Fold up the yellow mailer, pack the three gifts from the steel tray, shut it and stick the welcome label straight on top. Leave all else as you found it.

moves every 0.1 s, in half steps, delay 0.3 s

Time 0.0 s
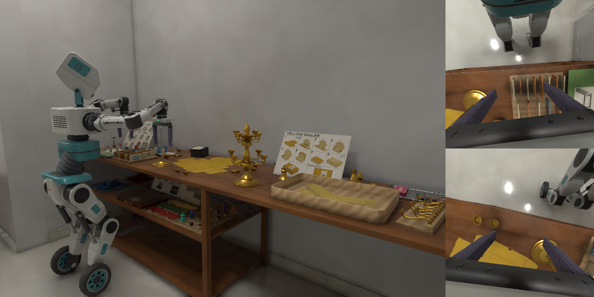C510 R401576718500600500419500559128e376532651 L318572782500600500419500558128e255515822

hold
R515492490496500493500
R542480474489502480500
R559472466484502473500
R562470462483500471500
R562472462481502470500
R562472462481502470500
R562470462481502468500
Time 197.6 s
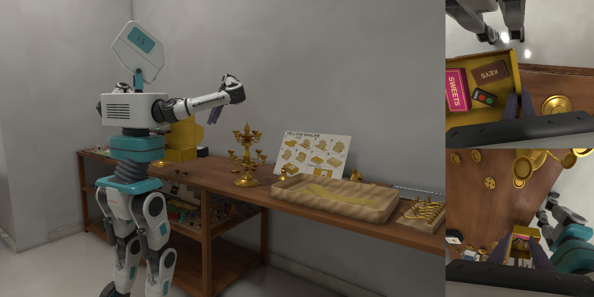C510 R485537669462590520454500411050e514495583 L404587707502600504413500550009e339487729

B500500481
B500500487
R498500501
hold
hold
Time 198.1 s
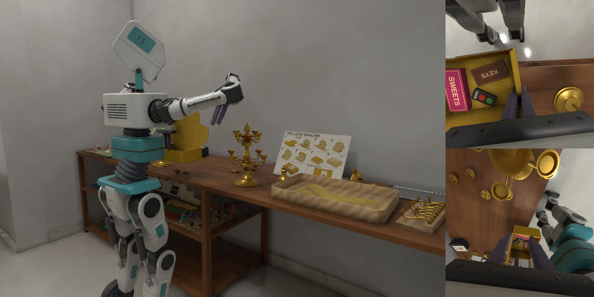C510 R489537659464591523446500416050e510495571 L412587705502600503418500557009e350487733

hold
hold
R515514531499500496500 L528510526499498498500
R527528561498500491503 L558524555
R533538577497500489500 L571530566499496498500
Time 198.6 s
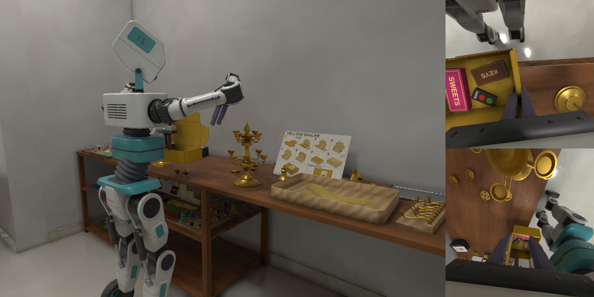C510 R489537659464591523446500416050e510495571 L412587705502600503418500557009e350487733

R534536575499500489504e500490572 L570528566499496498500e548528500
R531532570499500489500e496490571 L568526563499496496500
R533534571499500489500e493496573 L570526564499496496500
R532536575499500489500e491502574 L570528564499496496500
R534534575499500487503e486504575 L568532565499496496500
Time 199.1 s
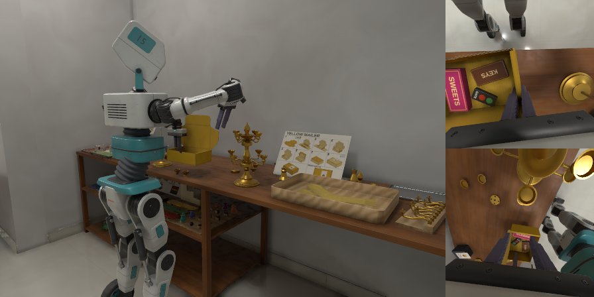C510 R496545676471594521446502416054e511493586 L427593719501600503417499555009e359493733

R533534573499500487500e482506576 L562540564
R533534573499500487500e477510579 L553548559501498496500
R534534573499500487500e472514582 L538556545
R534534573499500487503e466518582 L523556531
R531532570499500489500e457518584 L510544517
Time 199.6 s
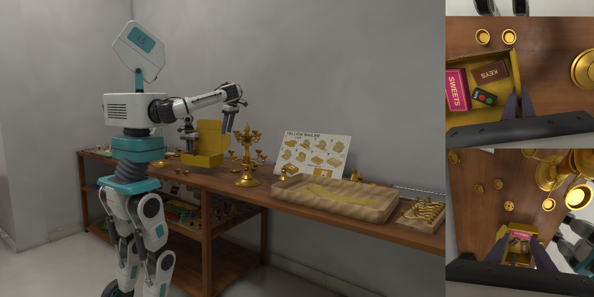C510 R506555697481597518447505415057e507495612 L446605738502600502415500552009e376507731

R529528563501500490500e456522579 L504530507
R519516538 L501514502
R507504512501500496500
hold
hold
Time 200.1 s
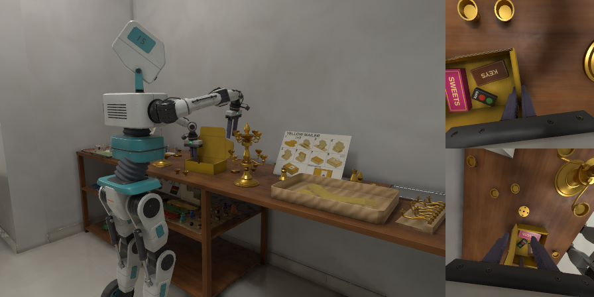C510 R513563714489598516448508415060e496500632 L449616742503600503415501552009e380516729

hold
L502500501502500501519
R500500500
hold
hold
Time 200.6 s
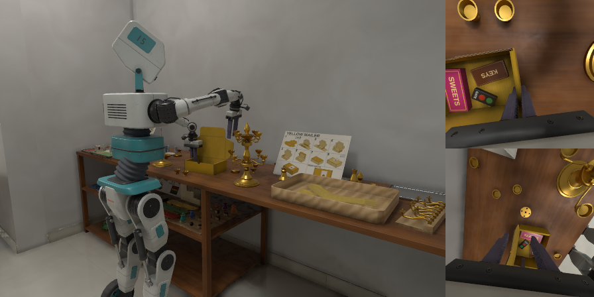C510 R514563714490598516448509415060e496500632 L449615742502600503415500552009e381516729

L498494499
L497456495
L494416492500502500506
L486404496501512496500
L477414500502524494505e450444516
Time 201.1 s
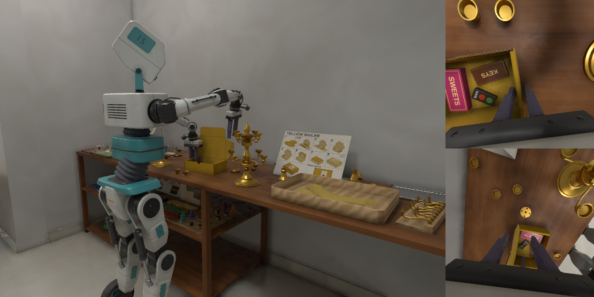C510 R514563714490598516448509415060e496500632 L449612742502600504415500552028e380513729

L473434507502532494500e449454513
L473452509503536495505
L473464509504536493500
L472466511504536493505
L474468512504536493500
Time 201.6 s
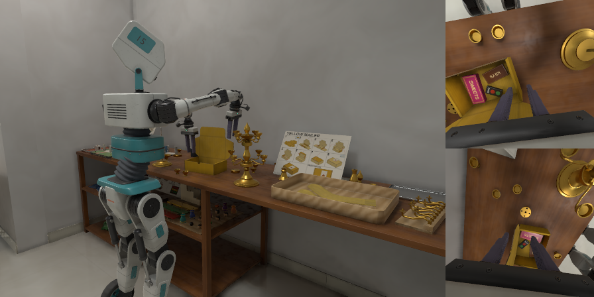C510 R514563714490598516448509415060e496500632 L443591742509599505429503570044e367500733

L474468512504534493504
L474468512502534492500
L476468512502536492503
L480472513504536493500e458494501
L486476513504534493500
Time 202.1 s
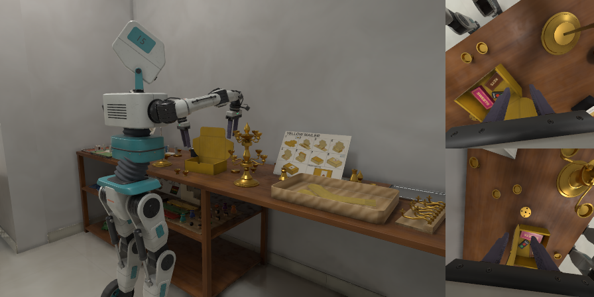C510 R514563714490598516448509415060e496500632 L436582745518598504456504590053e351498736

L492478514504534493500
L496480515504536491504
L500484516504534491500
L506486518504534491500
L509486519504536491500
